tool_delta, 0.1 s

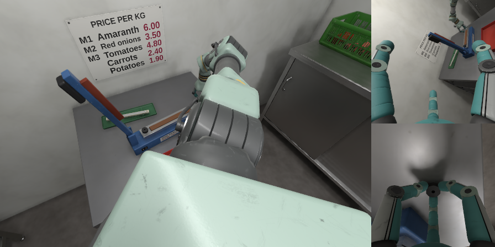R 94 669 715, -1 100 0, 91 1 -40, 22, tips 0 -19 146, 16 10 146, -16 10 146. L -428 244 8, 38 7 92, 83 41 -38, 142, tips 0 82 147, 71 -41 147, -71 -41 147. Base. Head -73 51. Camera 688, 0 77 63, 100 0 0

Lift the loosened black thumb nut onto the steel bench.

R500500500500500500503t500498500i502501500m498501500 L500500500500500500500 B500500500
